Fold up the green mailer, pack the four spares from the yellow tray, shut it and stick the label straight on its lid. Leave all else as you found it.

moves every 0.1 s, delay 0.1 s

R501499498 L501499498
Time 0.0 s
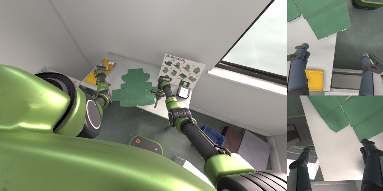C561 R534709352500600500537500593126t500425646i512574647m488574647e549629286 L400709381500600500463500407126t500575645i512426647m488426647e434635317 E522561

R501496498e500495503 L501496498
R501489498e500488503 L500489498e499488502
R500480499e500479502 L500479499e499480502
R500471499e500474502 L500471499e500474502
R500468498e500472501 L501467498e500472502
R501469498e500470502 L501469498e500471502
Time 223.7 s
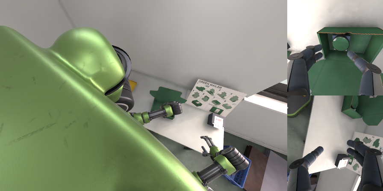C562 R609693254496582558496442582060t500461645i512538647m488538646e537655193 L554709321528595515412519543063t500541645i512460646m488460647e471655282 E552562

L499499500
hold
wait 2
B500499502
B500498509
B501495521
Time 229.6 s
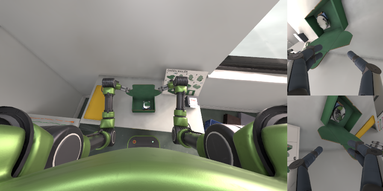C562 R542684364441580515429458444063t500459645i512540647m488540646e556653262 L458686364556581518426539554063t500541645i512460646m488460647e444653259 E500562

R478528500511500479500 L520524502509501519500
R477532498510504478500 L522530498509496522500
R478532497509506478500 L522531497509494522500
R483523498507505484500 L516522498508495516500
R490513499505503490500 L509513499
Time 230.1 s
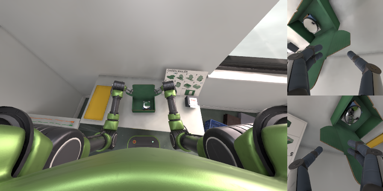C562 R535695366464590526422486439064t500459645i512540647m488540646e553654257 L464695366535590526421514560063t500541645i512460646m488460647e446654256 E500562

hold
R499501499 L501501499501500501500
hold
hold
hold
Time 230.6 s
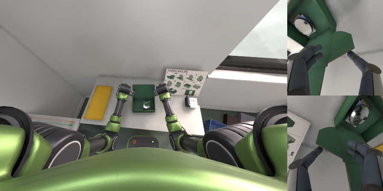C562 R532699366473591530419496441064t500459645i512540647m488540646e553654255 L466699366527591531419505558063t500541645i512460646m488460647e447654254 E500562

hold
R497500499495506501500 L503500499495494499500
R494500498491513502500 L505501499491487498500
R492500498488518504500 L506500499488482496500
R493500497487520506500 L506500498487481494500
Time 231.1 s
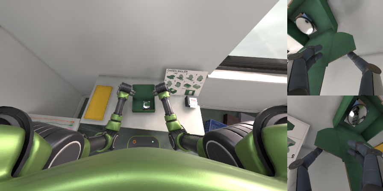C562 R531699366474593528415492447064t500459645i512540647m488540646e552653257 L467699366526592528415509552063t500541645i512460646m488460647e447653256 E500562

R496498496489519511500 L504498496489481490500
R499496494491518515500 L501496494491483486500
R501494492493517518500 L498494492492483482500
R503493492494516520500 L497493492493484481500
R502494492494517520500 L498494492494483480500
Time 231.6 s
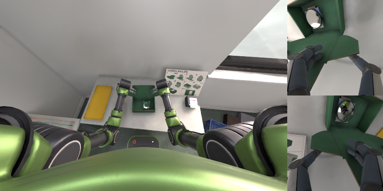C562 R530698364465591523408471472064t500459645i512540647m488540646e551652262 L468698364535591523408529528064t500541645i512460646m488460647e448652262 E500562

R502494492494517520500 L498494492494483481500
R501495492494518519500 L499495492494482481500
R500495492494518519500t500501500 L500495492494482481500
R500496492494519518500 L500496492494481481500m500501499
R500496492493519518500 L500496492494481481500
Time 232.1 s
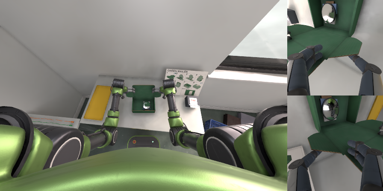C562 R530696362448581526415447496064t500458645i512540647m488540647e553653261 L468696361552581526415553504064t500541645i512460646m488460647e446653261 E500562

R499496492493518519500 L501496492493482481500
R498496493493517520500 L502496493493483481500
R497496493493516521500 L503496493493483480500
R497497494493516521500 L503497494493484480500
R497497493493516521500 L503497493493484479500
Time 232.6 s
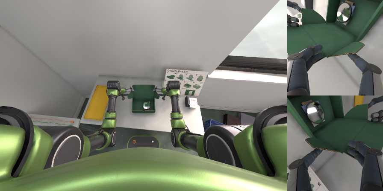C562 R529694359435569533434428519064t500458645i512540647m488540646e555653259 L469694359564569534433572480064t500542645i512460646m488461646e445653258 E500562

R497497494494515519500t500501501 L503497494494485480500m500499501
R498498495495511514500 L502498495495489485500
L501498496497493491500
R499499498499503504500t500502500 L501499498m500498500
Lm500498500
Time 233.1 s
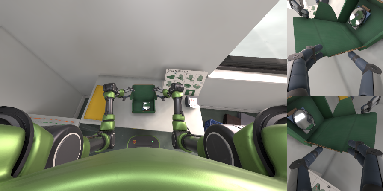C562 R528694358428557540453418534064t500459646i512540647m488540646e556654256 L470694358572557540454582466064t500542645i512460646m488461647e444654255 E500562

Lt500498500
R500499499
R500499498501500501500 L500499499501500499500m500497500
R500499496504500507500 L500499497504500493500
R501499494508500514500t500502499 L499499494508500487500
R501500492510500519500 L498500492511500481500m500499500
